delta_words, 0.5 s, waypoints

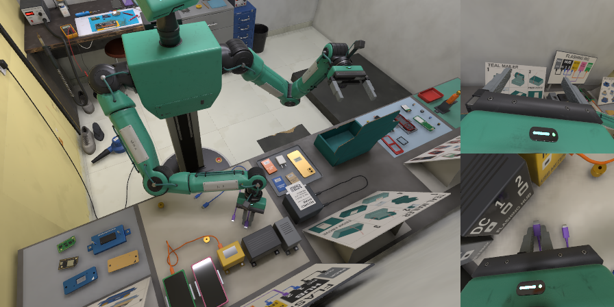R 88 979 344, -13 86 -50, -97 -1 24, 15. L 427 542 616, 14 13 -98, -99 -7 -15, 110. Base. Camera 1816, 2 82 57, 100 -2 0

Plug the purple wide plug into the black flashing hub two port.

R left 2 up 29 near 1 ccw 5 close 15 L right 0 tipaway 0 B500500500
